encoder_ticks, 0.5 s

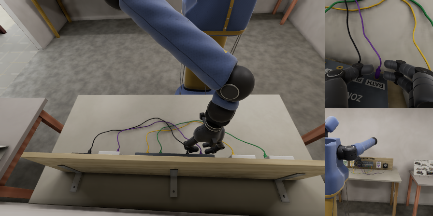R joints 101 18 -115 83 -70 3 50, 901 -68 935, 14 -7 -99, -25 96 -11, 22, tips 0 -23 158, 15 21 160, -15 21 160. Torso joints 738. Camera 1126 -165 1570, -55 -13 -83, -14 99 -6
3193,2249,740,2993,1252,2082,2619,22,0,-23,158,15,21,160,-15,21,160,738

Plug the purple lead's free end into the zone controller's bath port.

3259,2366,785,3252,1265,1984,2746,23,0,-23,158,15,22,160,-15,21,159,738
